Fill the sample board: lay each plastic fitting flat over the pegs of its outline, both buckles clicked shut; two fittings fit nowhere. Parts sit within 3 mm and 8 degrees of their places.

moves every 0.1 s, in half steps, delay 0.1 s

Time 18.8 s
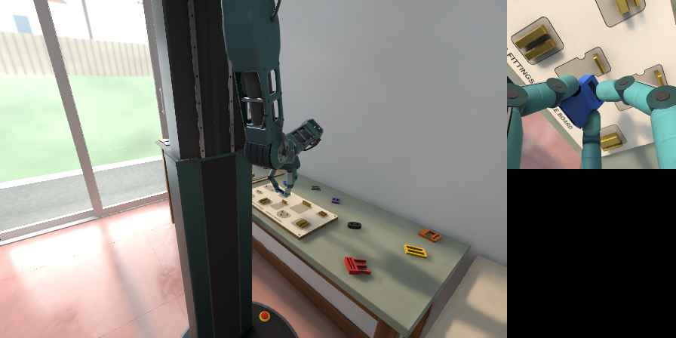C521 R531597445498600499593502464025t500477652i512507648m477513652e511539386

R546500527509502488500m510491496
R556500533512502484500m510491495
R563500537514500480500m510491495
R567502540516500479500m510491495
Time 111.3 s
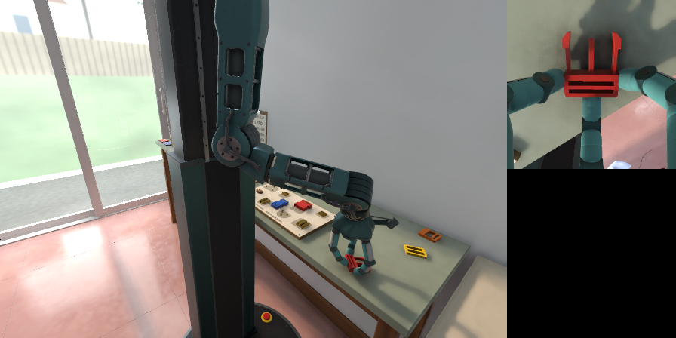C521 R564607371505600501447503416032t500465652i530517652m496502651e490532373

R489454585509474460500
R483460602514470460500
R473466610517466469500
R466472610518464483500
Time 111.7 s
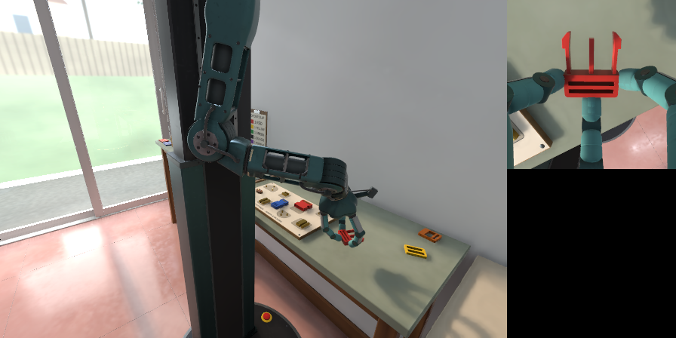C521 R561598391529595512468522408032t500465652i530517652m496502651e475528370

R457476606512464497500
R447480604506464510500
R436484601494464522500i489492496m506496496
R429488597485466530500
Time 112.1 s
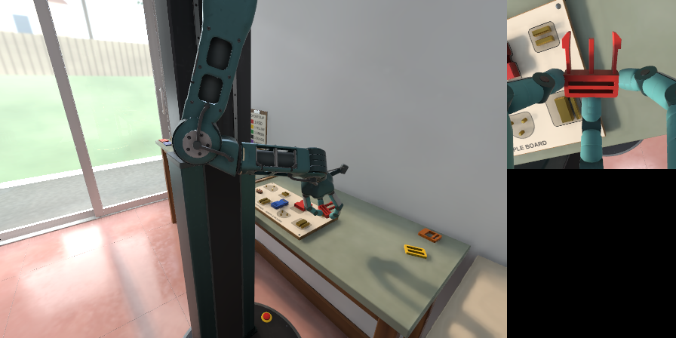C521 R551594411523595523489526404032t500465652i530517652m496502651e478528358

R426494584472468532500
R433500568467472531500
R447510549468480525500
R461516532476488518500
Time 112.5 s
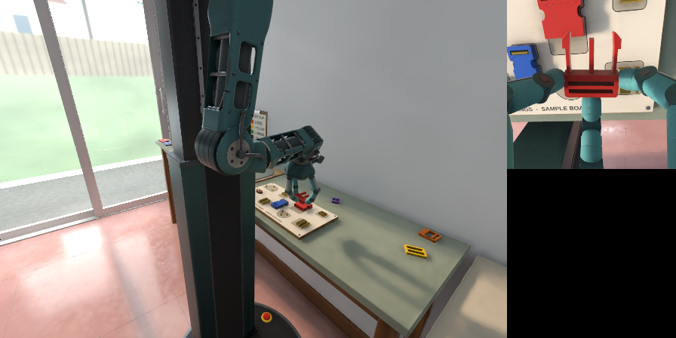C521 R535594427497600503508503400032t500465652i530517652m496502651e494532359

R478512515487494510500
Ri489492496m505496497
Ri489492496m505496497
R500500500i489492496m505496497
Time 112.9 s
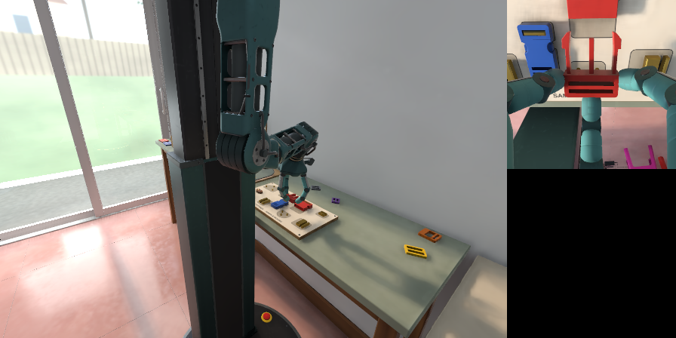C521 R532596429493600497511497401033t500465652i530517652m496503651e497532362

R500504500500498500500i489492496
R501516502i489492496
R503528501497498499500i489492496
R503534501497498499500t500510497i489492496
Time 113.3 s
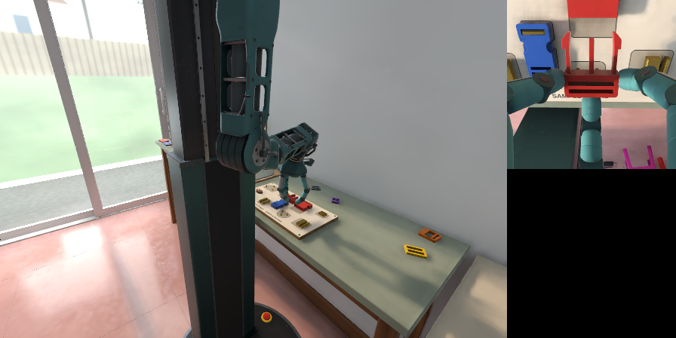C521 R532599429493600496512497401033t500465652i530517652m495503651e498532362

R503534501497498499500i489492496
R502530499i489492496
R501526497i489492496
R500520500i489492496
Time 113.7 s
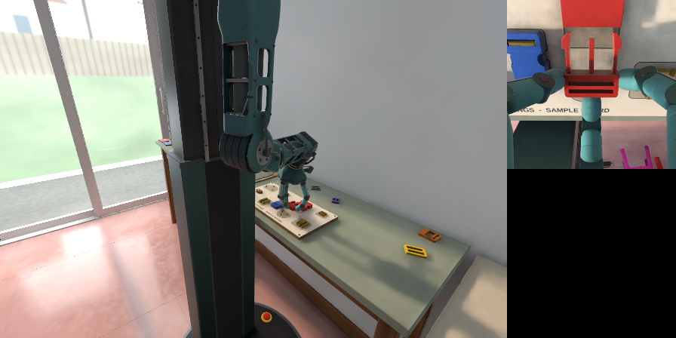C521 R533605429493600494513495401033t500466652i530517652m495503651e499533364

R500514500i489492496
Ri489492496
R500502500i489492496m505496497
Ri489491496m505496497
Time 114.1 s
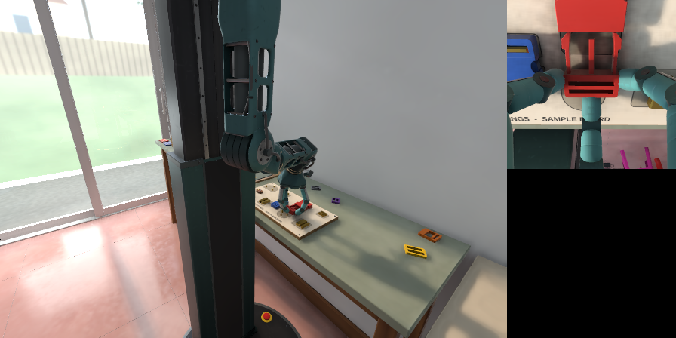C521 R533607429494600494513495401033t500466652i530517652m495503651e499533364

Ri489491496m505496497
Ri489491496
R501500502503502501500i489491496
R505502504505502501500i489491496
R507504505506502499500i489491496
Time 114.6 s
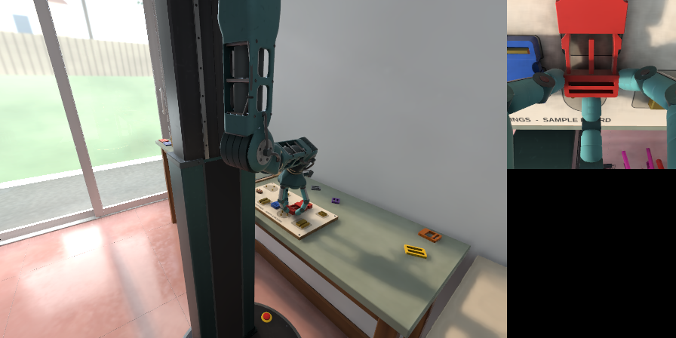C521 R533607429493600496512497401033t500466652i530517652m495503651e499533364

R510504506506500494500i489491496m505496497
R512506509507500489500i489491496
R517508513510500485500i489491496m505496496
R521508516509500488500i489491496m505496496
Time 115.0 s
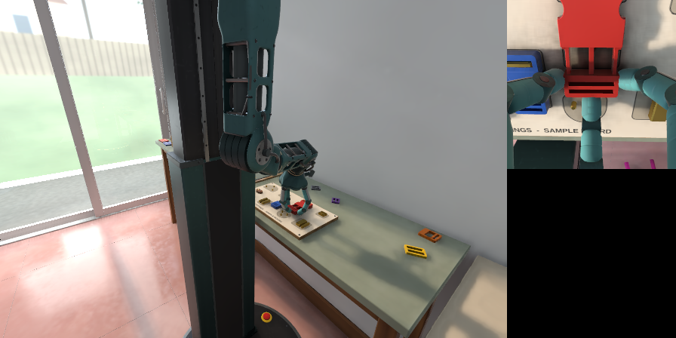C521 R537609432501600503512503401032t500466652i530517652m495503651e498533363

R522504515504500495500i489491496m505496497
R516502512i490491496m505496497
Ri490491496m505496497
Ri490491497m505496497
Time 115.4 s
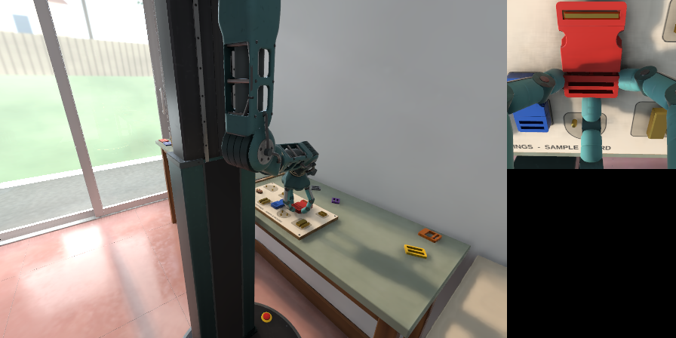C521 R539609434502600504512504401032t500465652i529517652m495503651e500533365

Ri490491497m505496497
Ri490491497m505496497
R503500501i490491497m505496497
R506500503i490491497m505496497
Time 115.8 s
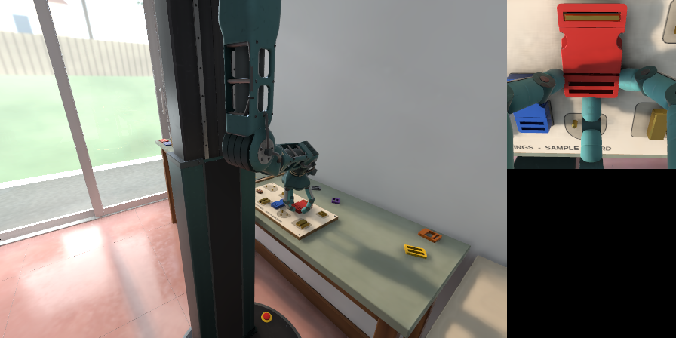C521 R539609434502600504512503401033t500466652i530517652m495503651e500533365

R507502505i490491497m505496497
R507502505i490491496m505496496
Ri490491496m505495496
Ri490491497m505495497
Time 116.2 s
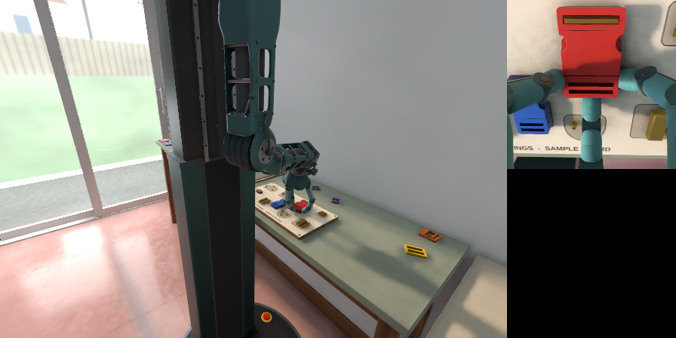C521 R540609434502600504512503401032t500465652i529517652m495503651e501533366

R501500502i490491497m505495497
R496500498i490491497m505495497
R495502496i490491497m505495497
R495502496i490491496m504496497
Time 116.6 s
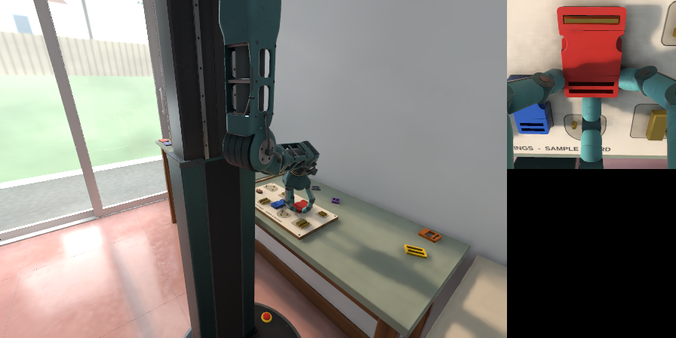C521 R540609434502600504512504401033t500466652i530517652m496503651e500533365

Ri490491497m504496497
Ri490491497m504496497
Ri490491496m504496497
Ri490491496m504496497
Rt500508498i492493498m503497498
R497502499t500503499i497498499m501499499
R500502500t500499500i501500500m499500500
R501500502t500499500i501501500m499501500
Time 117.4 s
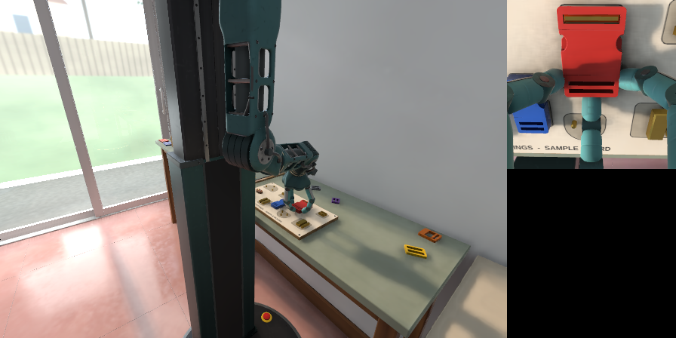C521 R539609434502600504512504401034t500465652i530517652m495503651e500533365

Rt500498500i502501500m498501500
Rt500498500i502501500m498501500
Rt500494500i505503500m493504500
R502498499t500491500i510506500m484509501
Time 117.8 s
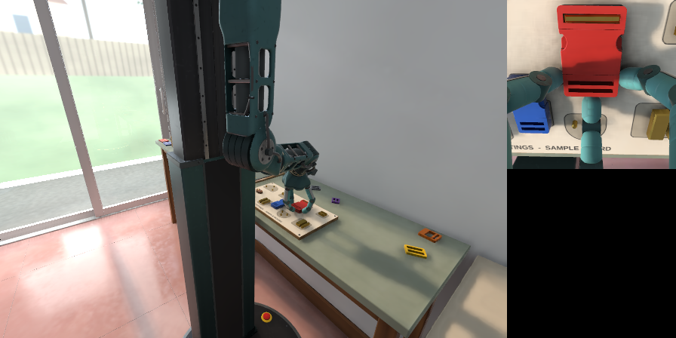C521 R539609434502600504512503401044t500459652i534520652m490506651e500533365

R500496500t500494500i511506500m480511501
R500492500t500498500i506503500m480512501
R500488500t500502500i499500500m485509501
R500478500t500504500i496498500
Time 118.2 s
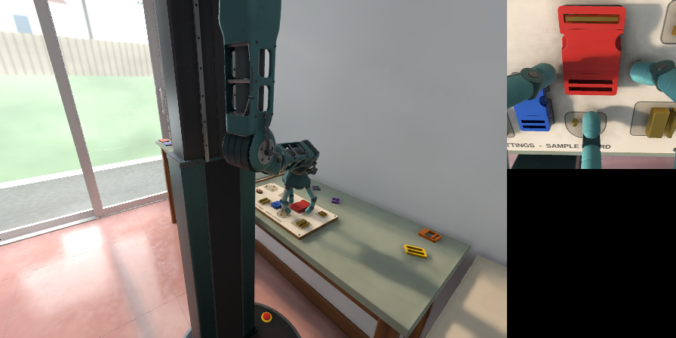C521 R539607434502600504512504401068t500456652i541523652m468518652e500533365

R500470500t500504500i495497500
R500466500i495497500m498501500
R500470500
R500480500
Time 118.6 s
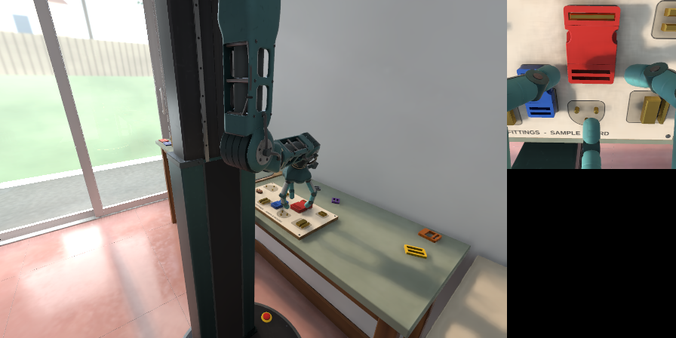C521 R539601434502600504512504401064t500459652i536521652m466520653e499533364

hold
hold
hold
R503472501503502498500t500505500i496498500m504497500
R505440501507506496500
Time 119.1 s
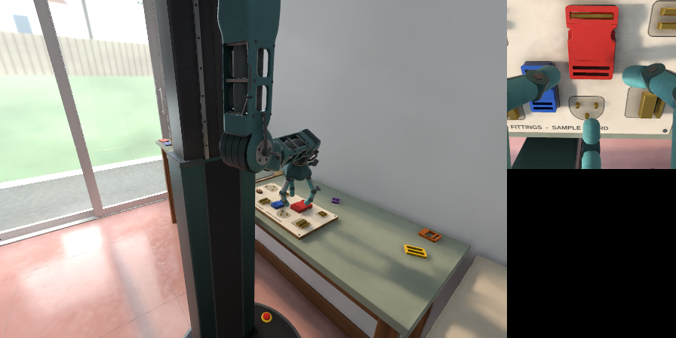C521 R539600434502600504512504401064t500460652i535520652m466520653e498533363

R514414504519512489500t500505500i496498500m504497500
R525404507532520484500t500501500i499500500m501500500
R536412510542528480500t500504499i496498499m505497498
R545428513545534478500t500502500i499499500m501499500
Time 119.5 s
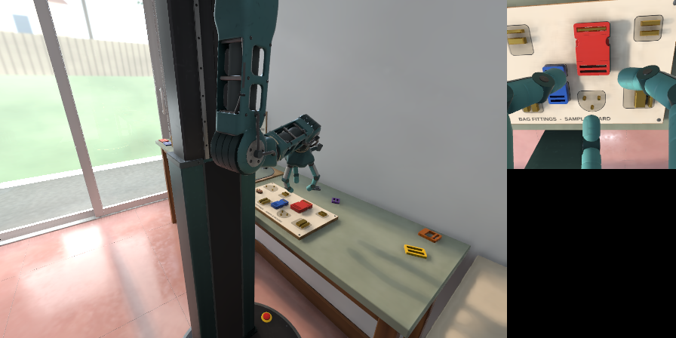C521 R544582435512597520502520402054t500465652i531518652m470517652e492531357

R555448515545536481500i498499500m502499500
R562460515539536484500t500503499i496497499m505497499
R563474512527534491500t500501500i500500501m501500500
R554486510517528497500t500499501m498501501
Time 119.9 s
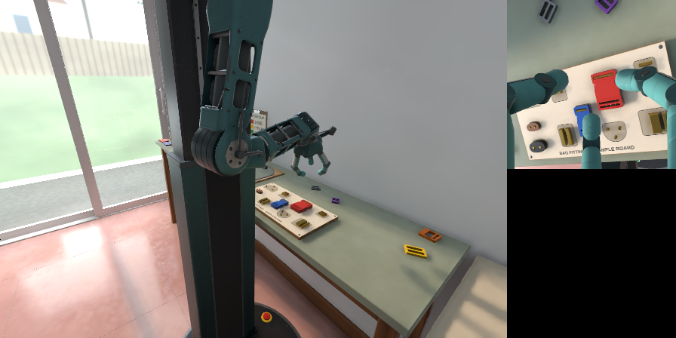C521 R556571439531585542482549414046t500468652i528516651m474515651e488530354

R534494506509516499500t500498501i501501501
R513498502
hold
hold
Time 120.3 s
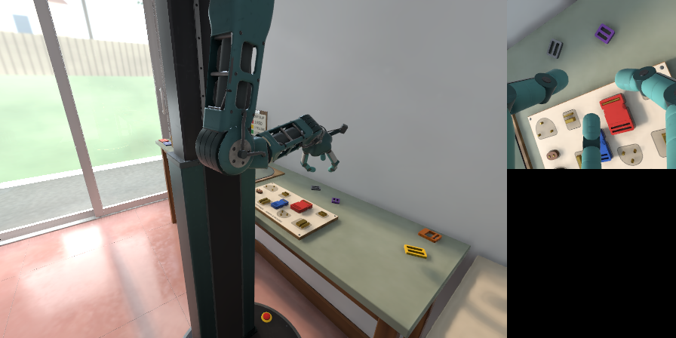C521 R562569440536583543474553420050t500467653i529517653m471517653e489531355

hold
B497500500
B492500500
B486500500
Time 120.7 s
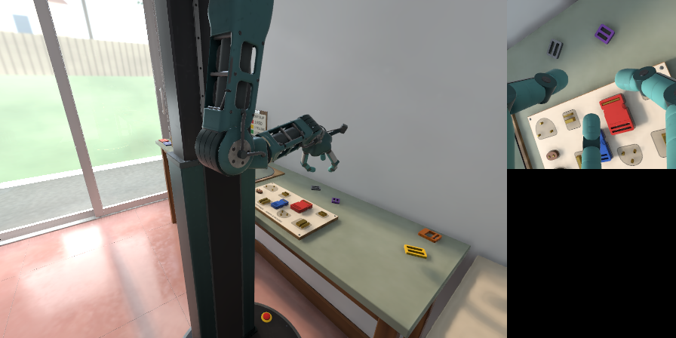C521 R562569440536583543474553420050t500467653i529517653m471517653e488531356

B480500500
B474500499
B468500499
B463500499
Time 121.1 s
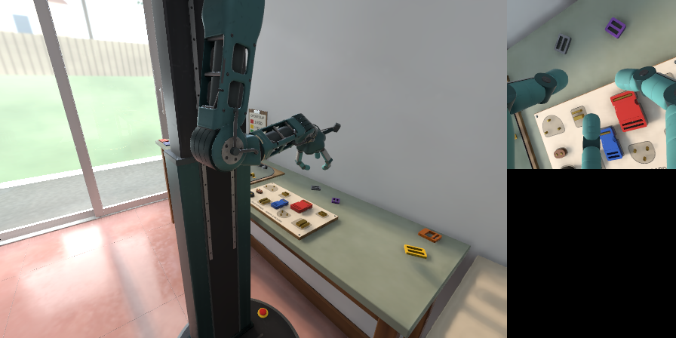C521 R556569448536583543474553420050t500467653i529517653m471517653e482531365

B458500499
B454500499
B449500499
B445500499
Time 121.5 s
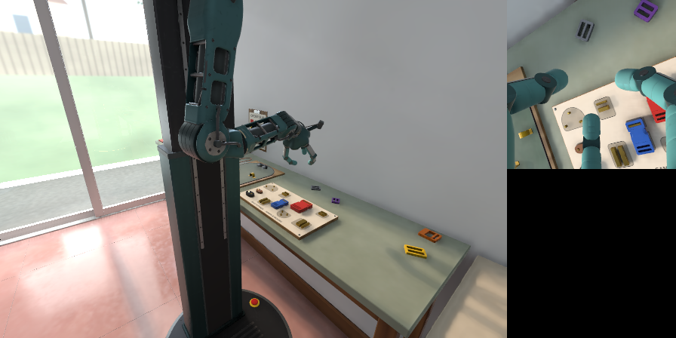C521 R545569462536583543474553420050t500467653i529517653m471517653e470531380

B440500499
B437500499
B434500499
B431500499
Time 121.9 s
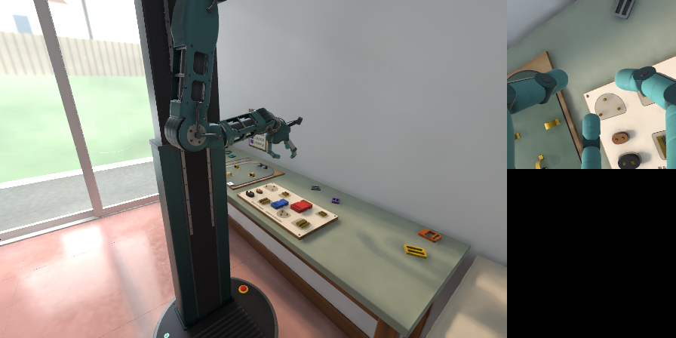C521 R530569482536583543474553420050t500467653i529517653m471517653e454531401

B428500499
B426500498
B425500498
B424500498
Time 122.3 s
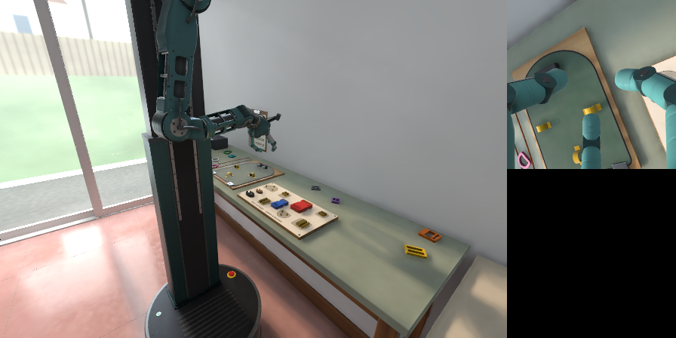C521 R512569506536583543473553420050t500467653i529517653m471517653e436531425

B423500499
B423500499
B424500499
B425500498
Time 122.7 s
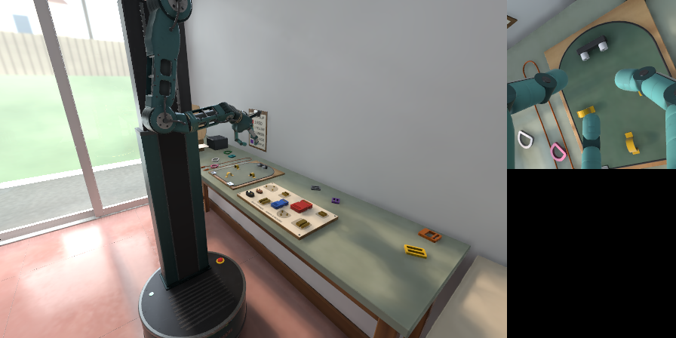C521 R493569532536583543473553420050t500467653i529517653m471517653e416531451

B426500498
B427500499
B429500499
B432500499
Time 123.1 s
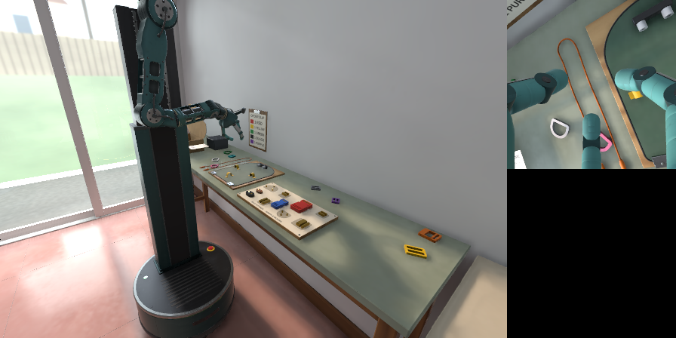C521 R475569557536583543473553420050t500467653i529517653m471517653e398531476

B435500499
B438500499
B442500499
B447500499
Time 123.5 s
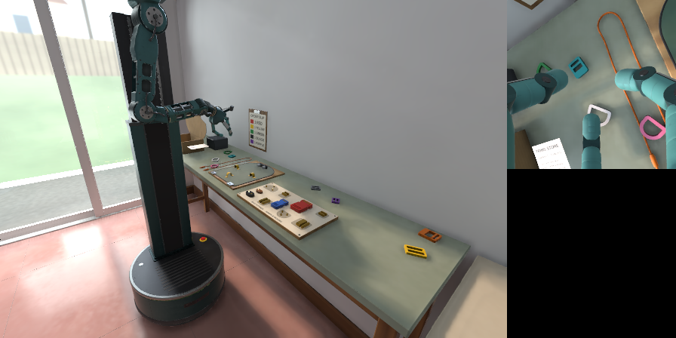C521 R459569578537583542473553420050t500467653i529517653m471517653e383531497

B451500499
B455500499
B460500499
B466500499
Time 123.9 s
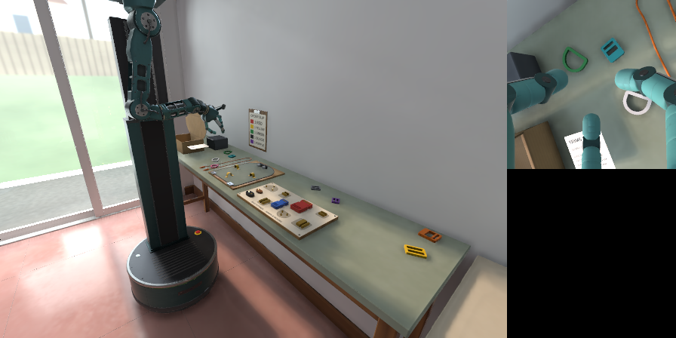C521 R446569596537583542472553420050t500467653i529517653m471517653e371531513

B471500499
B477500500
B483500500
B489500500
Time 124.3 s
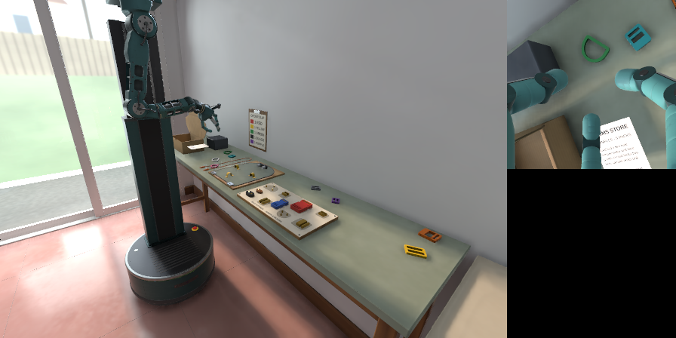C521 R440569604537583542472553420050t500467653i529517653m471517653e365531521

B494500500
hold
hold
R528504500499510505500
